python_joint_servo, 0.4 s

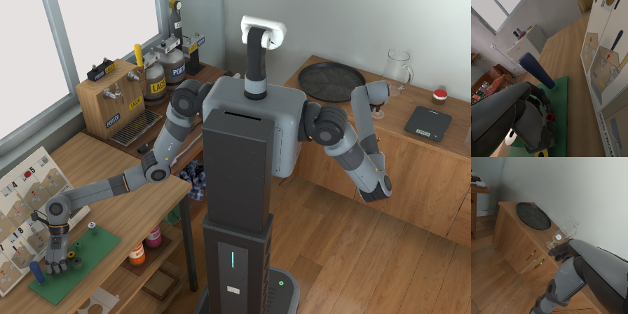R joints -1 37 -1 127 28 -83 22, 512 -324 212, 0 0 -100, 100 0 0, 96, tips 17 -13 122, 29 106 123, 6 107 125, -18 107 121. L joints -14 18 125 61 -36 -74 79, -373 552 7, 0 -1 -100, 94 33 0, 6, tips 17 -29 108, 25 -59 109, 6 -44 75, -13 -40 67. Torso joints 724. Base. Camera -1064 -322 1395, 69 24 -68, 32 -95 -1
right.servo_j([-0.013, 0.644, -0.022, 2.213, 0.486, -1.451, 0.382])
right.gripper.move(0.096)
right.move_thumb(0.017, -0.013, 0.122)
right.move_index(0.029, 0.106, 0.123)
right.move_middle(0.006, 0.107, 0.125)
right.move_ring(-0.018, 0.107, 0.121)
left.servo_j([-0.251, 0.312, 2.178, 1.060, -0.621, -1.294, 1.381])
left.gripper.move(0.006)
left.move_thumb(0.017, -0.029, 0.108)
left.move_index(0.025, -0.059, 0.109)
left.move_middle(0.006, -0.044, 0.075)
left.move_ring(-0.013, -0.040, 0.067)
torso.move(0.724)
base.move(0.000, 0.000, 0.000)

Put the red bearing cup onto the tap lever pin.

left.servo_j([-0.249, 0.312, 2.180, 1.076, -0.620, -1.306, 1.372])
left.gripper.move(0.000)
left.move_thumb(0.018, -0.033, 0.106)
left.move_index(0.025, -0.056, 0.107)
left.move_middle(0.006, -0.044, 0.070)
left.move_ring(-0.013, -0.040, 0.062)
